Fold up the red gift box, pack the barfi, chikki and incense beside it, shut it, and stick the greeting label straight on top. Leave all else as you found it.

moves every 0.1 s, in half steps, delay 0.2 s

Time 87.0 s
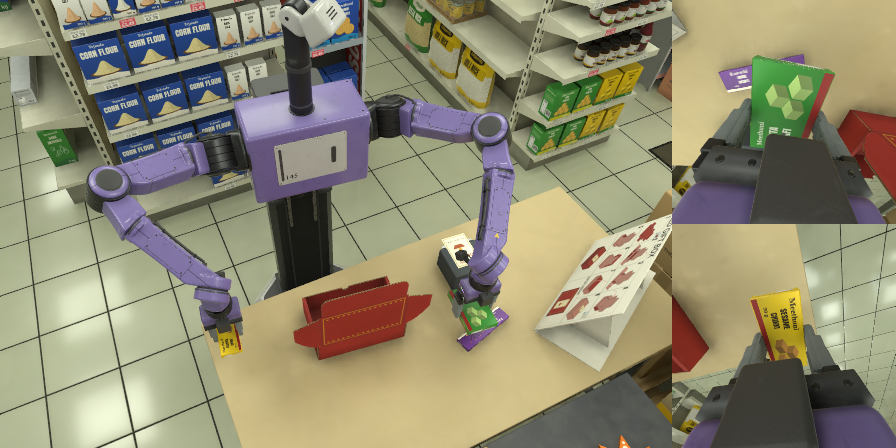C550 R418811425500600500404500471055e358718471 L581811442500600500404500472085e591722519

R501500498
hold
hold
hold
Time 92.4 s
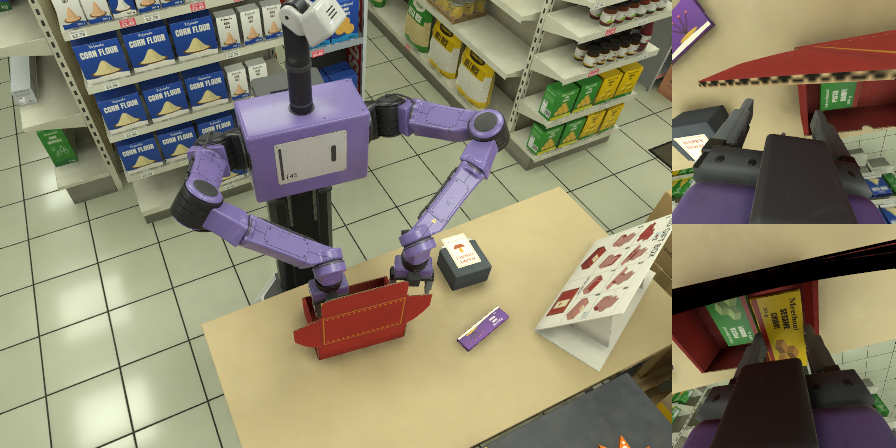C550 R486810442499600500404499472055e416710450 L543809456500600499400500509084e589718517

L628504468499544498500
L627504456499544498500
L625506448499544498500
L620510445499544498494
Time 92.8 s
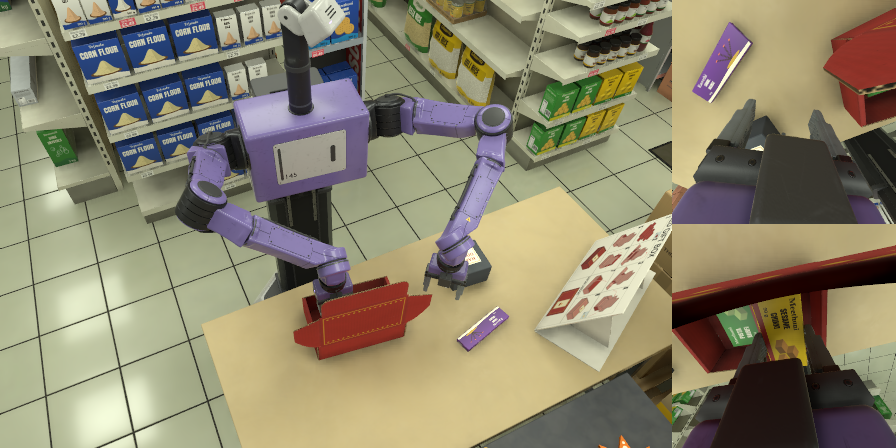C550 R488811442500600500404500472055e418710450 L565809454499600500407499536078e595723526

L607526451499544498500
L592544457499544498500e488542466
L566570469499546498500e487550468
Re498502499 L542584480498544501500e487554468
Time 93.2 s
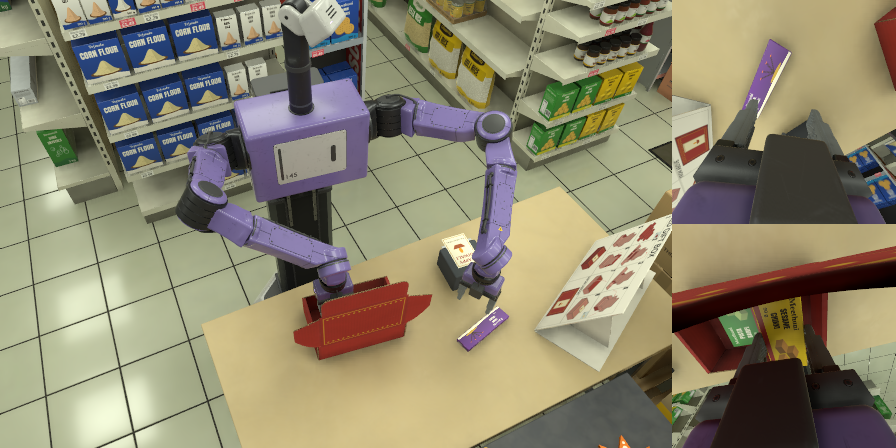C550 R488811442500600500404500472055e418710450 L588812444500600500421500562072e593729522

L520568488498530501500e488538480
L507536496498516499497e495520491
hold
hold
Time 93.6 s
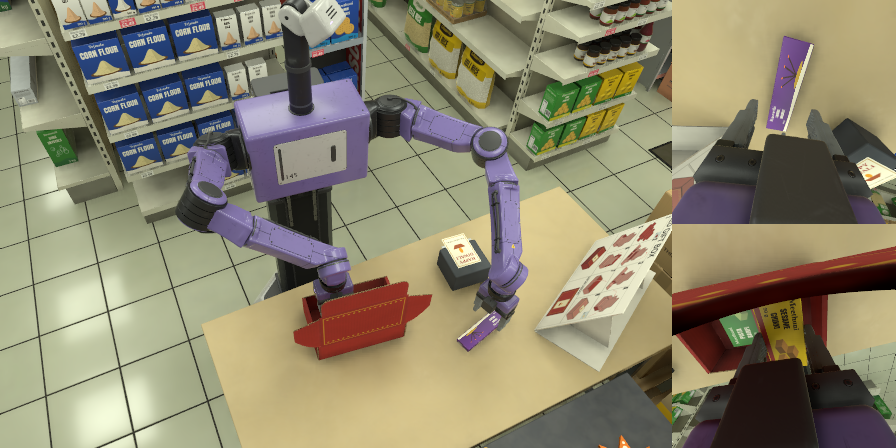C550 R488811442500600500404500472055e417710449 L595823441499600501437499577072e592735518

hold
hold
hold
hold
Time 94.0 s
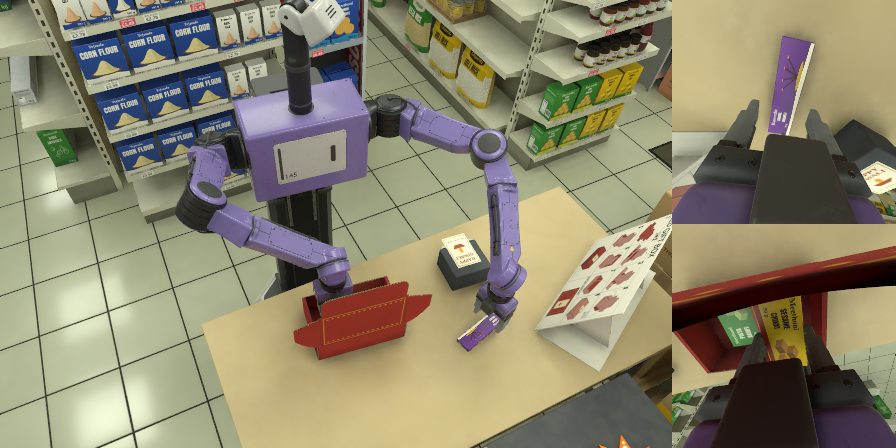C550 R488811442500600500404500472055e417711449 L595824441500600500439500579069e592736518

R498538501 L500500500
R497578503
R497606503e529560486
R498604501e528560488
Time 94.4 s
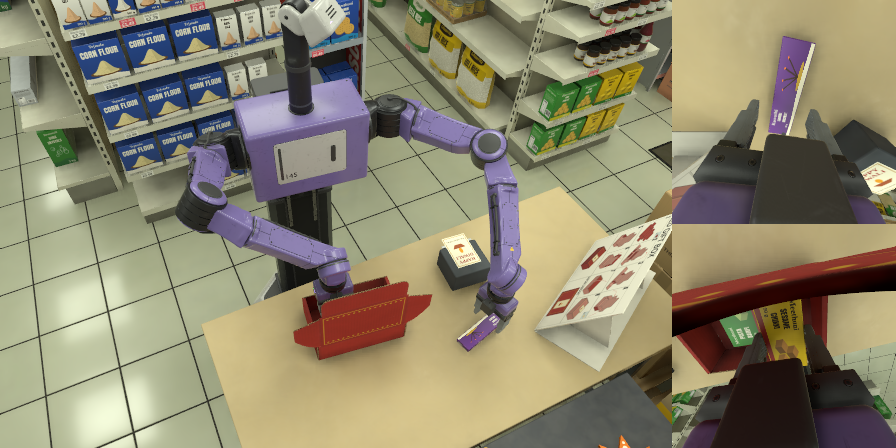C550 R488812442500600500404500472055e418711449 L595824441500600500438500579069e592736518

R498586501e524554491
R498568501e519542495
R498546501e512528497
R498532501e508522498
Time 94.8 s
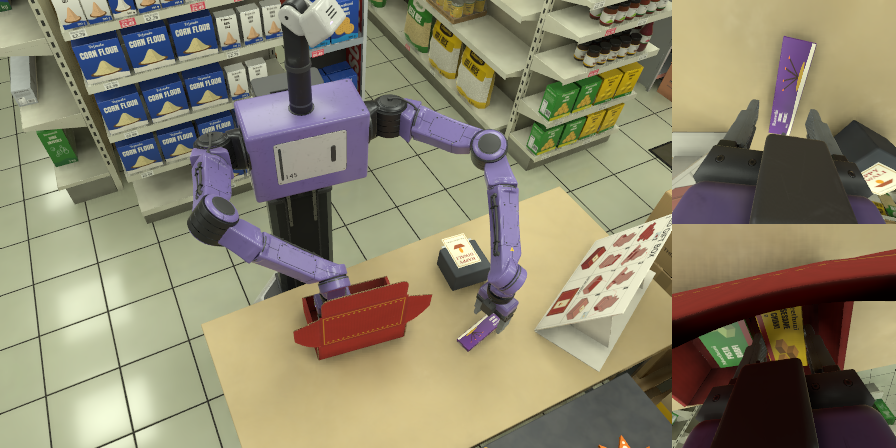C550 R488831442500600500404500472055e424723447 L595825440500600500438500579069e592736518

R500516500
R501508502500502500514
hold
hold
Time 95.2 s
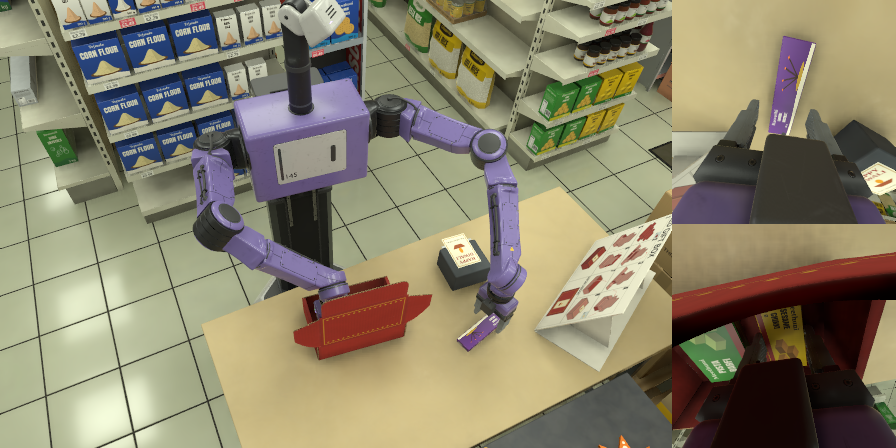C550 R487836443500600500404500472055e425725447 L595825441500600500438500579069e592736518

hold
hold
hold
hold
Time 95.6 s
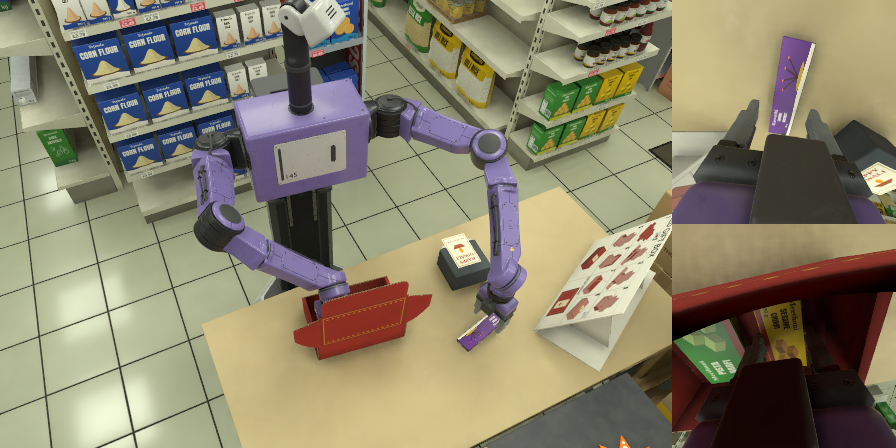C550 R488836443500600500404500473055e425725447 L595825441500600500438500579069e592736518

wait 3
L496526501
L492550502500502500500
L491562505
L494554502
